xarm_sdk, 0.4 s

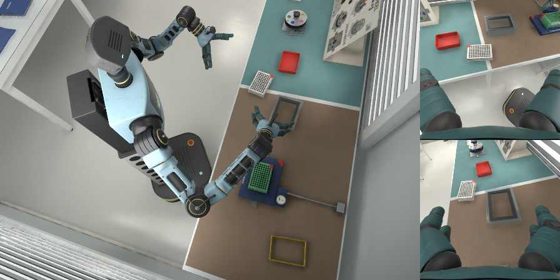R 547 -228 172, 53 61 -58, 70 -71 -11, 112, tips 19 -80 123, 19 79 123, -19 79 123, -19 -79 123. L 455 151 201, 47 -57 -68, -77 -64 1, 112, tips 19 95 113, 19 -95 113, -19 -92 115, -19 93 114. Base. Camera 263 -648 1218, 1 38 -93, 94 -32 -12
right.set_servo_cartesian([547.3, -228.4, 172.0, -169.4, -53.7, 35.9])
right.set_gripper_position(850)
right.move_thumb(18.6, -79.6, 122.6)
right.move_index(18.6, 79.3, 122.9)
right.move_middle(-18.6, 79.3, 122.9)
right.move_ring(-18.6, -79.4, 122.8)
left.set_servo_cartesian([455.3, 150.8, 200.6, 179.4, -47.2, -49.7])
left.set_gripper_position(850)
left.move_thumb(18.6, 94.7, 112.7)
left.move_index(18.6, -94.8, 112.7)
left.move_middle(-18.6, -92.1, 114.6)
left.move_ring(-18.6, 92.7, 114.1)
base.move(0.0, 0.0, 0.0)

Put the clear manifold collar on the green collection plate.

right.set_servo_cartesian([633.8, -175.7, 147.6, -178.2, -49.3, 46.5])
right.move_thumb(18.6, -79.0, 123.1)
right.move_index(18.6, 79.7, 122.7)
right.move_middle(-18.6, 79.7, 122.7)
right.move_ring(-18.6, -79.6, 122.7)
left.set_servo_cartesian([455.2, 151.0, 200.6, 179.3, -47.2, -49.7])
left.move_thumb(18.6, 94.4, 112.4)
left.move_index(18.6, -94.9, 112.8)
left.move_middle(-18.6, -93.6, 113.1)
left.move_ring(-18.6, 94.5, 112.3)
base.move(0.1, 0.0, 0.0)
